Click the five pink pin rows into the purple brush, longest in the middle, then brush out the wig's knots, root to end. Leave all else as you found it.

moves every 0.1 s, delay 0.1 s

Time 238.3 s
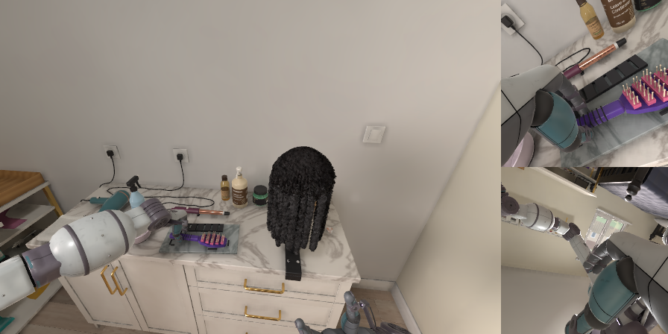C528 R540625312456410507413540470100t521497653i530618655m506618655e649612233 L426674415500600501496501400017t519460652i528422654m506422655e361599294 E506529

L500502497501499496500t507458480i501530487m501516493
L499503497502499495500
L499503497503499495500
L499503497503498494500
L499504497502498495500
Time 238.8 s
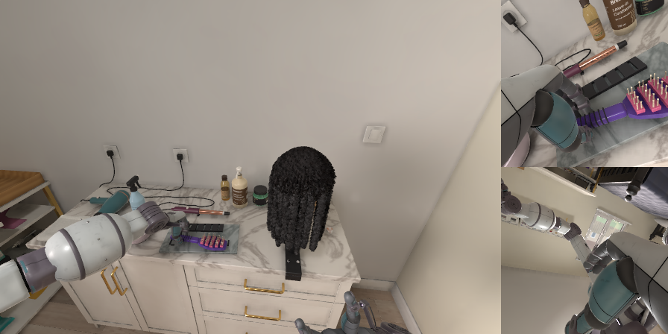C528 R540625312456410507413540470100t521497653i530618655m506618655e649612233 L427675414505600503498503400017t519460652i534424654m507421655e360600292 E506529

L499506498502499496500
L500507499t509457480m499518493
L500509499
L501506500
L501504500t510457480
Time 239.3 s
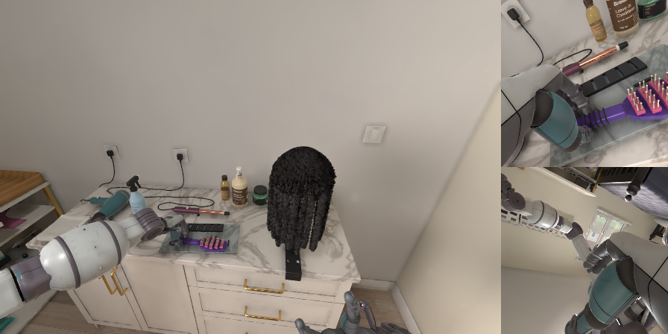C528 R540625312456410507413540470100t521497653i530618655m506618655e649612233 L426679413511599506500506400017t519460652i535425654m507421655e359602289 E506529

hold
L500501500
hold
L500500500t511457480
L500497500
L500493500500499500500t512457480i494529486m500519492
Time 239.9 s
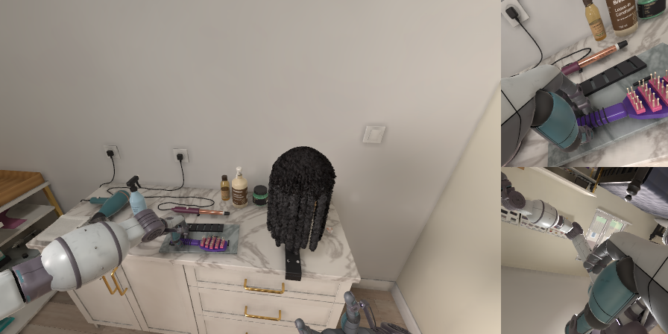C528 R540625312456410507413540470100t521497653i530618655m506618655e649612233 L427679413511599505500506400017t520460652i535425654m506421655e359602289 E506529

L500493501501498500500
L500496501501498500500
L500500500500498500500t510456479m501515493
L500499500500497500500
L500500500500497501500
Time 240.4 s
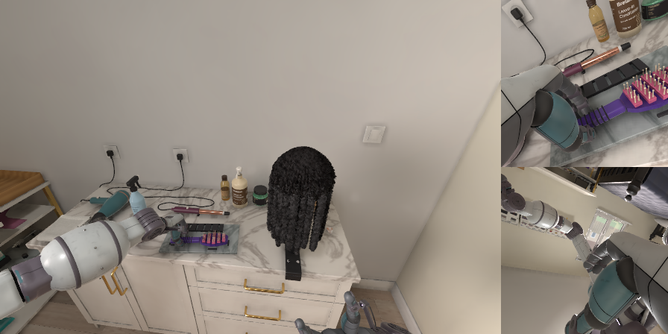C528 R540625312456410507413540470100t521497653i530618655m506618655e649612233 L426678414511599506503506400017t523461653i532423654m506424654e359602289 E506529

L500500500501497501500
L499500500501497500500
L499500500500497500500
L500500500500497501500
hold
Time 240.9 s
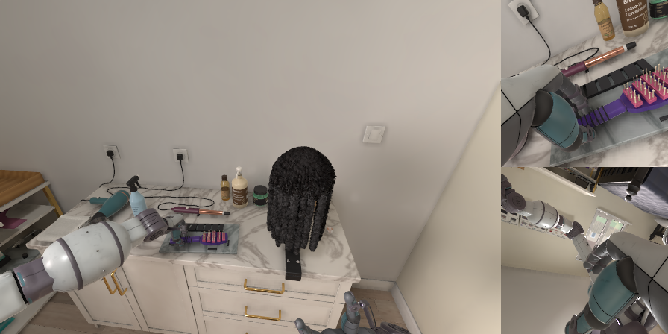C528 R540625312456410507413540470100t521497653i530618655m506618655e649612233 L426678414510599507508507401017t523461653i532423654m506424654e359603289 E506529

L500501500500498500500
L499501500500497500500
hold
hold
L500499500500501500500e498496501
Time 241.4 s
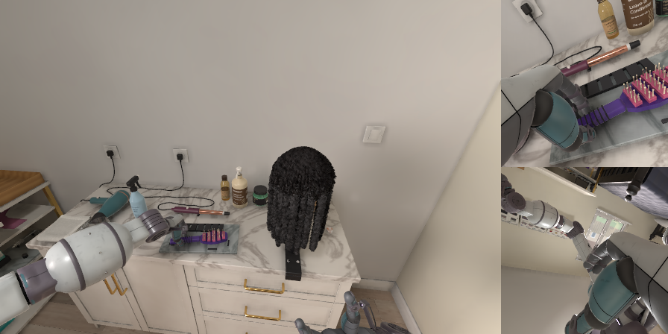C528 R540625312456410507413540470100t521497653i530618655m506618655e649612233 L426678414508599508512507401017t523461653i532423654m506424654e360604289 E506529

Le498496501
L500499500500501500500
L500500500500501500500
hold
L500500500500501500500
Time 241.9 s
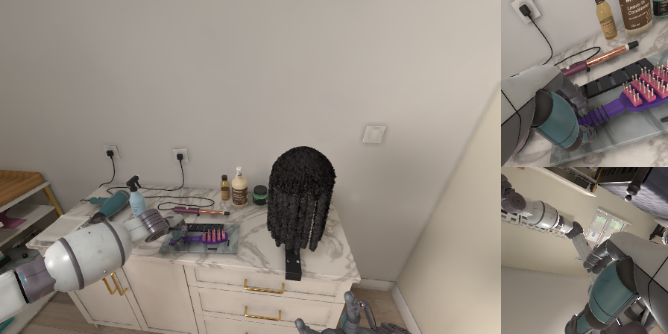C528 R540625312456410507413540470100t521497653i530618655m506618655e649612233 L426678414508599508510507401017t523461653i532423654m506424654e360603289 E506529

L500500500500502500500
hold
L500500500500501499500
L500500500500501499500
L500500500500502500500
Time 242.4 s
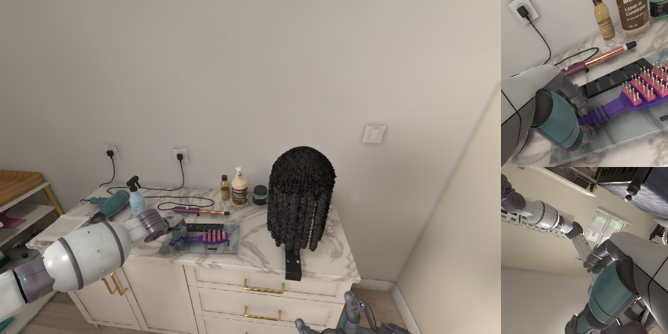C528 R540625312456410507413540470100t521497653i530618655m506618655e649612233 L426678414509599508508507401017t524461653i532423654m506424654e359603289 E506529

L500499500500502500500
hold
L500500500500501500500
L500500500500502500500
hold
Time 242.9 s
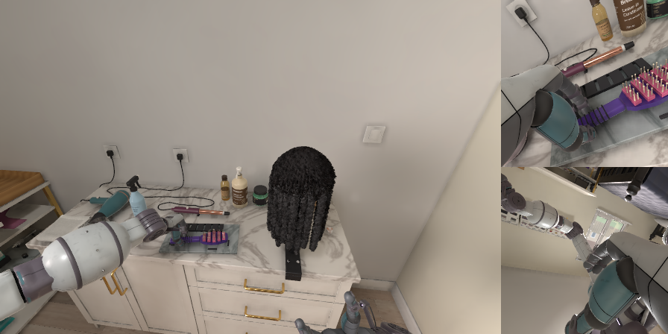C528 R540625312456410507413540470100t521497653i530618655m506618655e649612233 L426678414509599508505507400017t524461653i532423654m506424654e359602289 E506529

L500499500500501499500
L500500500499501499500
L500500500500502500500
L500499500500502500500i497532485
hold
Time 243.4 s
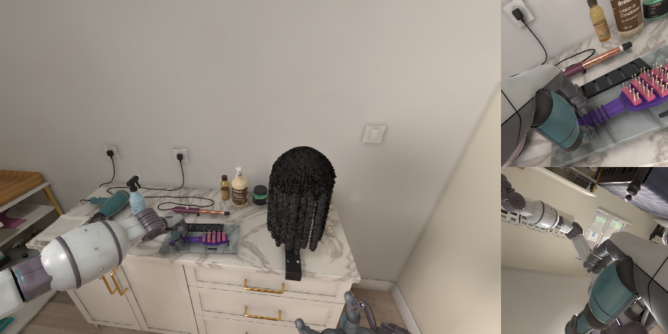C528 R540625312456410507413540470100t521497653i530618655m506618655e649612233 L426678414510599507503507400017t524461653i532423654m506424654e359602289 E506529

L500500500500501499500
Li500530487m501512495
L500500500500501500500
L500499500500502500500
Li498532485
